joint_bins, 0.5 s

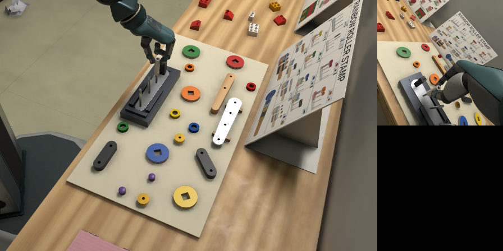R joints 15 67 126 -50 0, 445 -85 117, 0 0 -100, 97 -25 0, 3, tips 16 33 124, 16 57 126, 7 45 63. Torso joints 858. Base. Camera 289 -805 763, 22 59 -78, 97 -24 10

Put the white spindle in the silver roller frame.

128 147 114 123 128 0 128 122 129 127 134 130 128 128 128 128 128 128 128
